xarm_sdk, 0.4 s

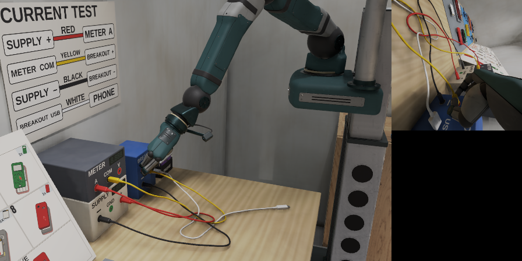R 467 529 894, 55 0 -83, 1 100 1, 1, tips 19 35 106, 19 56 108, 7 45 62. Base. Camera 45 1336 1330, 31 -89 -33, -94 -33 0
arm.set_servo_cartesian([466.9, 529.4, 893.7, 179.2, 33.5, 178.9])
arm.set_gripper_position(10)
arm.move_thumb(19.1, 34.8, 106.2)
arm.move_index(18.5, 56.5, 107.7)
arm.move_middle(6.7, 45.4, 62.4)
base.move(0.0, 0.0, 0.0)

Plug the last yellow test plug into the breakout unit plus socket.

arm.set_servo_cartesian([472.1, 528.7, 893.1, 179.8, 33.2, 179.3])
arm.set_gripper_position(0)
arm.move_thumb(19.8, 52.7, 96.3)
arm.move_index(22.5, 39.4, 96.7)
